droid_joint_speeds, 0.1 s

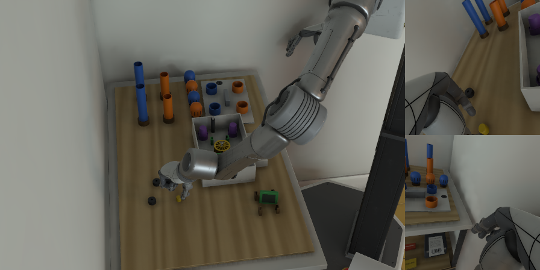R joints -42 19 -27 131 -4 -44 35, 274 -204 900, 5 33 -94, 99 -11 1, 104, tips 9 -10 133, 25 112 135, 7 113 135, -11 113 131. L joints 7 74 -62 87 26 1 41, 453 534 849, 0 0 -100, -93 36 0, 18, tips 15 -27 134, 17 -75 135, 7 -47 80, -11 -43 71. Torso joints 938. Base. Camera -49 1509 2079, 29 -68 -68, -92 -39 -1

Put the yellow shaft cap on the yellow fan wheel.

[0.00, 0.00, 0.00, 0.00, 0.00, 0.00, 0.00, 0.00, 0.000, 0.000, 0.000, 0.000, 0.000, 0.000, 0.000, 0.000, 0.000, 0.000, 0.000, 0.000, 0.00, 0.00, 0.00, 0.00, 0.00, 0.00, 0.00, 0.83, 0.000, 0.000, 0.000, 0.000, 0.000, 0.000, 0.000, 0.000, 0.000, 0.000, 0.000, 0.000, 0.000, 0.000, 0.000, 0.00]
